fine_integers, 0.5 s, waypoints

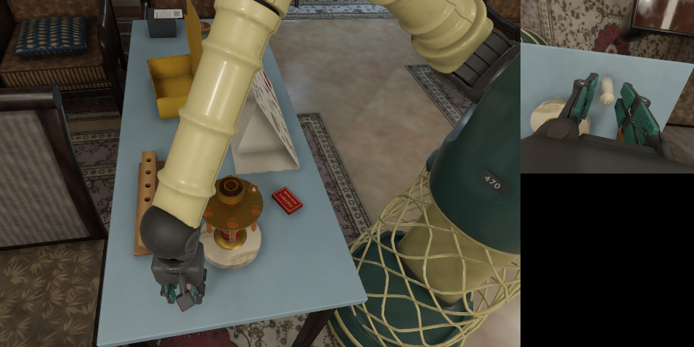R 792 -186 75, -1 -1 -100, 85 -53 0, 40. Base. Camera 850 91 747, -40 -52 -76, -84 53 7
79163,-18597,7538,27437,15221,-136,4036,0,0,0

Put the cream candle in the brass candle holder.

79163,-18597,7138,27427,15228,-123,4035,35,6,-5
